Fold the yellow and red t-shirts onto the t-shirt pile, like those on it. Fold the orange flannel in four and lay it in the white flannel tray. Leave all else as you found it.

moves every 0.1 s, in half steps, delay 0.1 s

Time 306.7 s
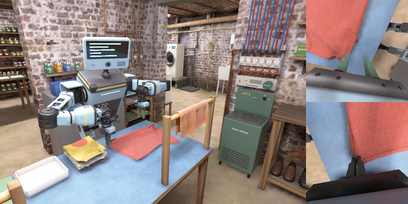C519 R425662507500600500579500439005e360597467 L476640570495600495423499564041e526591633

L494504501498484499500
L490508500498476499500
L488510498497468498500
L487510497495466496500
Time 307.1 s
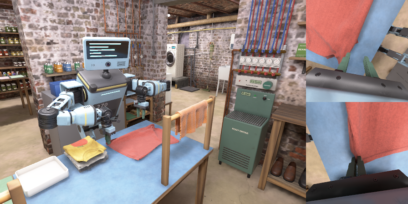C519 R425662507500600500579500439005e360597467 L475641570497600494417501555041e526591632

L487510497498466496500
L488510498498464496500
L490512500497464498500
L490514500497464498500e498500486
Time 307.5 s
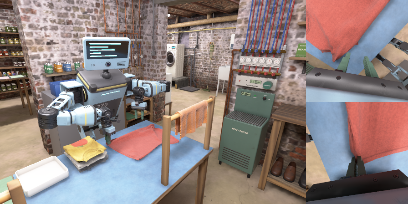C519 R425662507500600500579500439005e360597467 L472643569502600491405505531041e526592629

L493514499498466496497
L494512498498466496500
L492514497497466498500
L494514498494466498500
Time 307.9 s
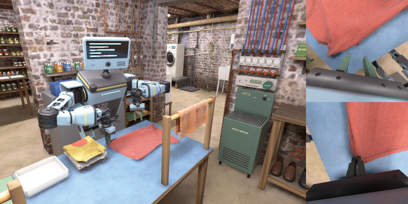C519 R425662507500600500579500439005e360597467 L471646569507599490400508504038e525593625

L494516498493466499500
L494516498492464501500
L495518496492466501500
L495520496490466500500
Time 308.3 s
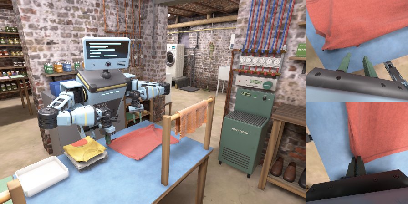C519 R425662507500600500579500439005e360597467 L469650568511599488403508477038e524596622

L495520496490466500500e498516493
L497520498490466500500e498514493
L497522498490466500500
L497524498490466500500
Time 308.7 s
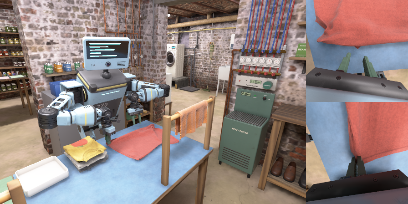C519 R425662507500600500579500439005e360597467 L468654568515598484412505452038e524600621

L500522497492468501500
L500518497492474501500
L500512497494482501500
L500506500497490500500
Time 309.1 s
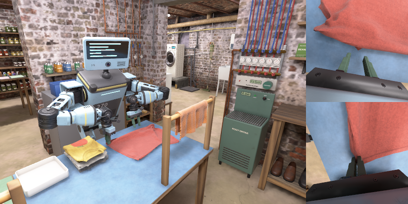C519 R425662507500600500579500439005e360597467 L468659567519596481426501432038e523605619

L500502500
hold
hold
L502504497502500501500
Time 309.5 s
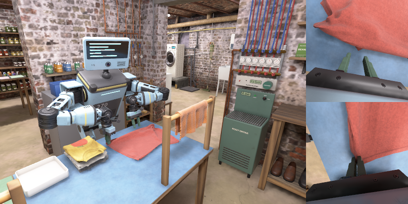C519 R425662507500600500579500439005e360597467 L468660567520596481429500429038e522606619

L506510492505500504500
L512512489505500507500
L514512486507500508500
L515510484508500509500
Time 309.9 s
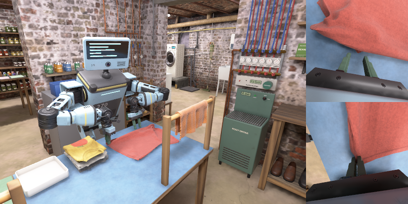C519 R425662507500600500579500439005e360597467 L470662565516597484430500429038e523607620

L516506482509500507500
L515502484508500506500e501490498
L511502486507500508500e503490500
L507506491
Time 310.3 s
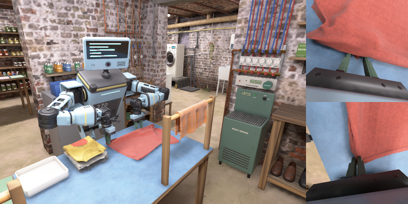C519 R425662507500600500579500439005e360597467 L473663561510599491430500429038e523606620

L505510497502500501500
L503508500
hold
hold
hold
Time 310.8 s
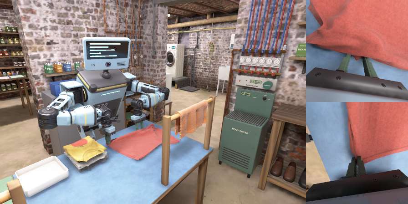C519 R425662507500600500579500439005e360597467 L474664560509599491429500429038e523606621

L500504500
hold
hold
L500504500500500500494
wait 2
L500504503
L500504503503500500496
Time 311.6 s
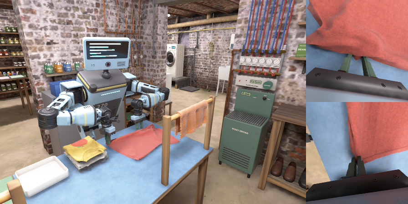C519 R425662507500600500579500439005e360598467 L474664560509599491429500429032e523606621

hold
hold
L502504501500500500494
hold
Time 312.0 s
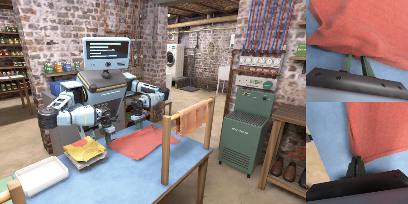C519 R425662507500600500579500439005e360598467 L474664560509599491429500429028e523606620

hold
L500504503503500500495
hold
hold
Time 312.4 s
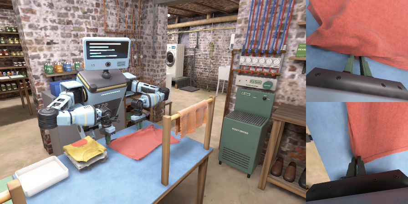C519 R425662507500600500579500439005e360598467 L474664560509599491429500430018e523606621

L502502501500500500495
hold
L500502500
L500502500500500500496
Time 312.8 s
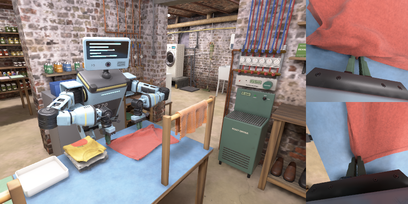C519 R425662507500600500579500439005e360598467 L474665561508599491429500430013e523607621

hold
hold
L500502500501498498497
hold
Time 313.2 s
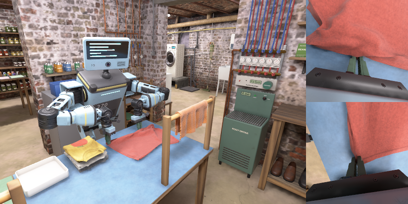C519 R425662507500600500579500439005e360598467 L474665560508599491429500430008e523607621

L500502500500500500504
hold
L500502500500500500495
hold
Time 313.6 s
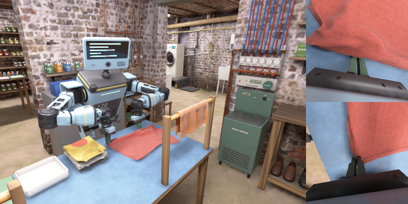C519 R425662507500600500579500439005e360598467 L474665560509599491429500429005e523607621

hold
hold
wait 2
L491498508503506502500
R496500502 L482496519508510506500
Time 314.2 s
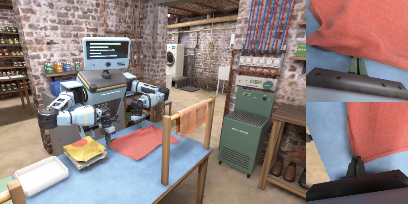C519 R425662507500600500579500439005e360598467 L474665561509599492429500430003e523607620

R495500503 L474492530510514510500
R493500505 L466488537511518512500
R494500508 L467488535511522512500
R495500506 L471490530512524514500
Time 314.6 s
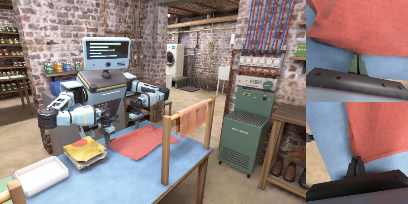C519 R424662508500600500579500439005e359598467 L467662568500600500420500441003e523606621

R495500503 L473490527512524514500
R495500503 L475490526510524513500
R493500505 L476490524509524515500
R493500505 L477490525509526515500e500494503
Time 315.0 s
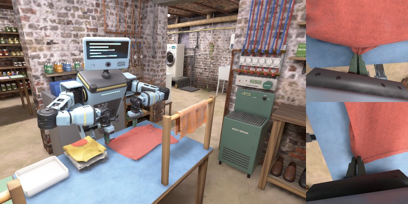C519 R423662509500600500579500439005e358598467 L461660574490599508410494456003e523607622

R496500505 L477490525509526515500
R496500505 L477490525510524513500
R495502503 L479488524509524515500
R495500503502500501500 L478486521506526518500
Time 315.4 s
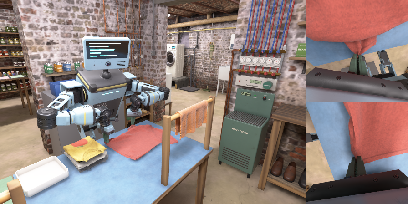C519 R422662510500600500579500439005e358598467 L456658580482597518404487474003e523606622

R495500503 L478486521505526517500
R495500503503500502500 L481486521503524515500
R495500503502500504500 L481486521502524517500
R496500502502500504500 L479484519502524517500
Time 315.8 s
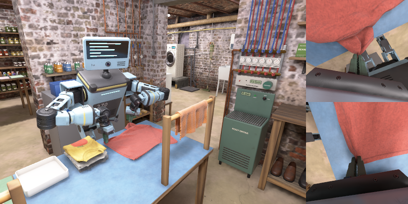C519 R421662511499600502579502439005e357598467 L452655584475594524403476489003e523607623

R498500503 L481484518502524517500
R496500502502500501500 L482484519503524515500
R496500502502500501500 L486486514503520512500
R499500502502500501500 L490490510503514510500
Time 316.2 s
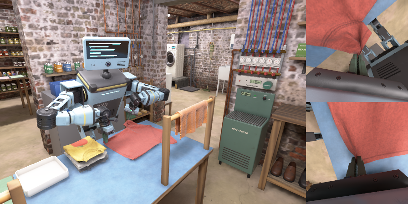C519 R420662511497600503579504439005e358598467 L448651588468589531407464508003e523608623

R499500502 L495494506501508506500
L499498502
hold
hold
hold
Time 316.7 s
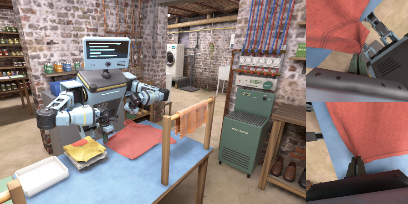C519 R420662511497600503579505439005e358598467 L447650589467588533408462511003e523609622

R504494498502500501500 L504488495
R505488497503498502500 L507474488500502500500
R508484493503498502500 L513460480497504500500
R509482492505498504500 L518452474496504499500
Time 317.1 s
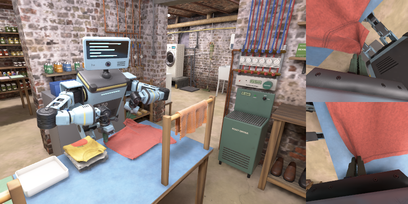C519 R421660511495600505579507439005e358597467 L448646587467589533408462512003e523607621

R513480490505496507500 L526450470496504499500
R515482491505496507500 L532456466497504500500
R516486490505498504500 L540464465497504500500e502470497
R514490488505498504500 L545470466497502498500
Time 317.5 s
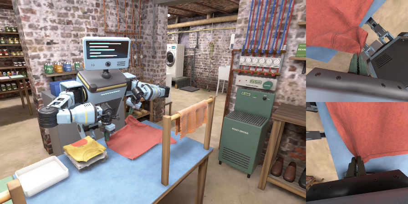C519 R423656509491599509580512442005e360596467 L455636580468590531409462516003e523601620

R513492490505500504500 L547476466
R515492491505500504500 L550482466
R516496490503500505500 L551488464498500499500e500482497
R516498490503500505500 L553492463e500468497
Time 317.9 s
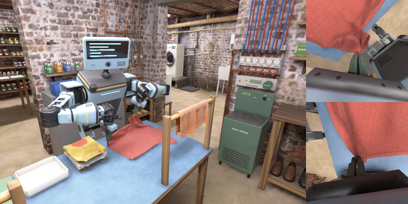C519 R427654506488598512580517442005e364595468 L467631572469590530408463517003e524595619

R514500488505500504500 L554498464e500474497
R514500488505500504500 L553504463497500498500e498488493
R514502488503500505500 L551510464e497482490
R516502490503500505500e517496501 L551514464e496480489
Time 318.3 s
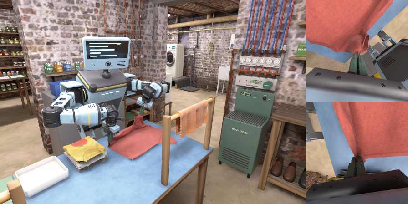C519 R430654504484598516579522443005e367595468 L478631563470591529408464517003e524590618

R515504491505500504500 L551518464500500497500e496494486
R515504491505500504500 L551520464498502496500
R513508490505500504500 L547528466
R513508490503500505500 L543534468498500499500
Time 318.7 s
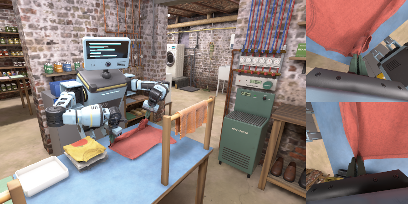C519 R433655502482596519579526444005e370595468 L488635556471591529408465518003e523590616

R512510492503500505500 L541540471
R512512492505500504500 L538544474497500498500
R509514492505500504500 L532550479
R507516495506500505500 L526554480498500496500
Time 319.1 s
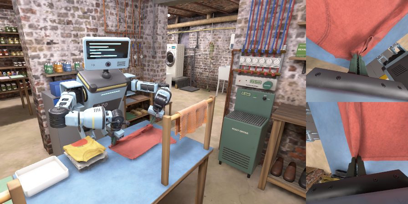C519 R436657500478595522578531445005e373597469 L497644550472592528408466518003e521594612

R507516498505500507500 L521560483e493522487
R505516497503500505500 L516558490498500499500e495522493
R502514497503500502500 L511548493e497516498
R501510498503500502500 L505534497498500499500e497514498
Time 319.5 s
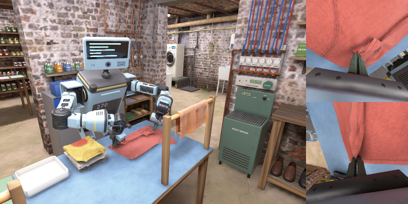C519 R437661499474593526576536446005e376600470 L501658547473592527407467518003e520600609

L501518498e499508502
L500506500
hold
hold
hold
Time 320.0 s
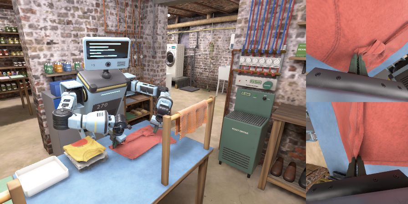C519 R437662499474593527576537447005e377600470 L502660547473593527407468518003e519601609

L495490503501496498500
L492478507505488497500
L487466510508482496500
L482460514510476497500
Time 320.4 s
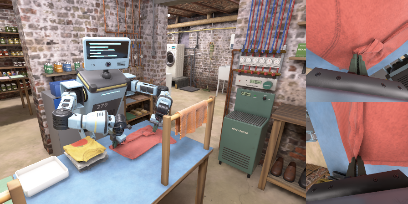C519 R437662499474593527576537446005e377600470 L500657548473592527405469511003e520600609

L482462514511474496500
L482468514512474497500
L482480514514474496500
L484490513512472494500
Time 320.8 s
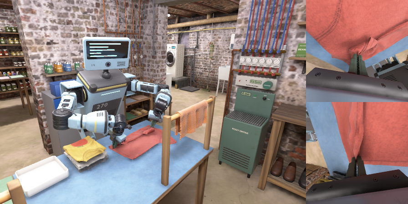C519 R437662499474593527576537446005e377600470 L496649551471591530404472490003e521597611

L484494513511472493500
L484496513511474493500
L486496512512474494500e502490504
L488498508512472494500e502488504
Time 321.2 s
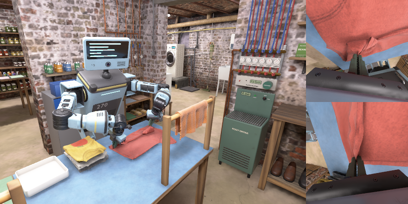C519 R437662499474593527576537446005e377600470 L493648554469590531407479469003e521596613

L493500505511474493500
L499506504511474493500
L504514501511474493500
L508526496510474490500
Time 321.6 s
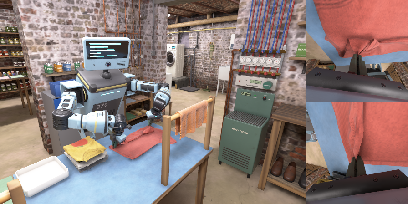C519 R437662499474593527576537446005e377600470 L492649555467589532415488449003e522594613

L511536493510474490500
L515542491510474490500
L513538493508480493500
L511526493505486497500
